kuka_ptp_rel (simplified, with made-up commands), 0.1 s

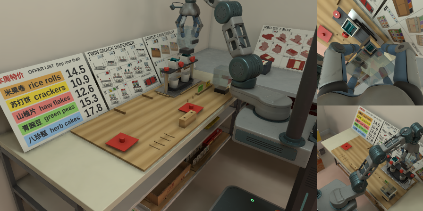R joints 15 3 26 47 1 107 72, 610 -169 314, 1 0 -100, -2 -100 0, 85, tips 0 -52 157, 52 0 158, 0 52 157, -52 0 157. Torso joints 582. Base. Camera -143 1101 607, 53 -71 -45, -80 -61 2

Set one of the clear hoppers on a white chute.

PTP_REL {A1 -0.12, A2 0.09, A3 -0.67, A4 1.52, A5 0.05, A6 -0.85, A7 -0.02}
GRIP(70.0)
